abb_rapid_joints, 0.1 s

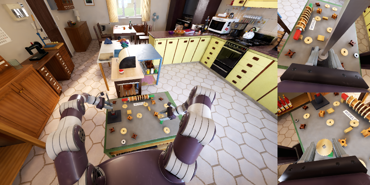R joints 41 34 40 85 -125 -55 -156, 405 -291 165, 26 66 -70, 93 -36 0, 56. L joints 12 52 33 45 -131 -70 -126, 571 134 195, 2 -72 -69, -100 -3 1, 35. Torso joints 759. Base. Camera 23 -16 878, 69 -14 -71, -19 -98 0
T_ROB_R: MoveAbsJ [41.2,34.3,39.9,85.2,-125.3,-55.2,-156.2], vmax, fine, tool0;
T_ROB_R: g_MoveTo 56.5;
T_ROB_L: MoveAbsJ [11.9,52.2,32.7,45.1,-130.9,-69.8,-126.2], vmax, fine, tool0;
T_ROB_L: g_MoveTo 34.6;
Set_torso [758.9];
Set_base [0.0,0.0,0.0];

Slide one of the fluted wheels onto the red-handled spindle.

T_ROB_R: MoveAbsJ [33.5,26.8,41.2,91.0,-118.8,-53.4,-153.9], vmax, fine, tool0;
T_ROB_R: g_MoveTo 50.4;
T_ROB_L: MoveAbsJ [11.9,58.8,32.5,41.8,-130.0,-67.5,-128.6], vmax, fine, tool0;
T_ROB_L: g_MoveTo 28.6;
Set_base [0.0,-0.1,0.0];
